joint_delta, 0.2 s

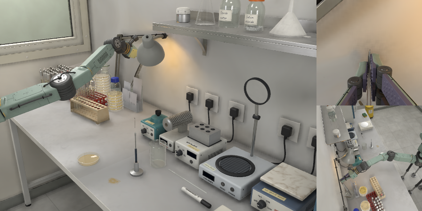R joints 25 102 -72 47 -112 43 44, 1110 20 1119, 93 16 -34, 0 -91 -41, 3. Torso joints 575. Camera 41 -1354 1494, 60 71 -37, 76 -65 0

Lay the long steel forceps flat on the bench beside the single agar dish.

R529522499563462521601497
